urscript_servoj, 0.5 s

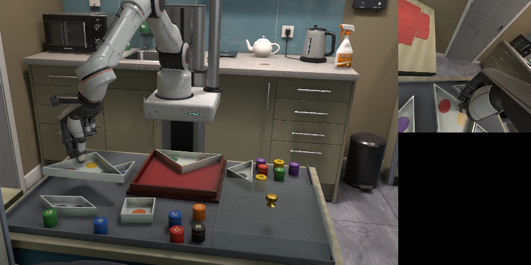R joints 6 46 74 -56 97 103, 661 -169 883, 5 6 -100, -64 -77 -8, 0, tips 21 56 176, 33 75 178, 8 75 177, -14 61 79, -31 59 72. Torso joints 515. Base. Camera 1637 336 1363, -93 -13 -36, -15 99 2
servoj([0.1038, 0.8018, 1.2844, -0.9817, 1.6904, 1.8064])
rq_move(255)
set_thumb([0.021, 0.056, 0.176])
set_index([0.033, 0.075, 0.178])
set_middle([0.008, 0.075, 0.177])
set_ring([-0.014, 0.061, 0.079])
set_little([-0.031, 0.059, 0.072])
set_torso([0.515])
set_base([0.000, 0.000, 0.0000])

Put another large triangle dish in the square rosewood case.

servoj([-0.1494, 0.5730, 1.6329, -1.0305, 1.4007, 1.7580])
set_thumb([0.024, 0.085, 0.164])
set_index([0.030, 0.062, 0.172])
set_middle([0.008, 0.064, 0.171])
set_little([-0.030, 0.059, 0.072])
set_base([0.000, 0.000, -0.0001])
